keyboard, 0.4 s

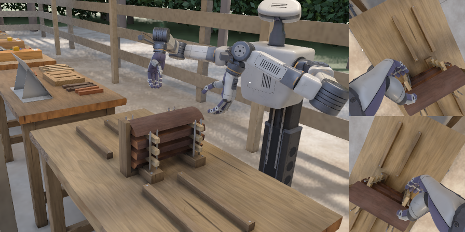R -70 369 1431, 23 59 -78, -43 77 46, 64, tips 15 7 124, 21 86 126, 4 87 125, -13 87 122, -28 89 109. L 140 368 1145, -67 59 44, -31 -77 55, 64, tips 15 -7 124, 21 -86 126, 4 -87 125, -13 -87 121, -28 -89 109. Base. Camera 688, 1 35 94, 100 -3 0

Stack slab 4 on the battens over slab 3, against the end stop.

esc
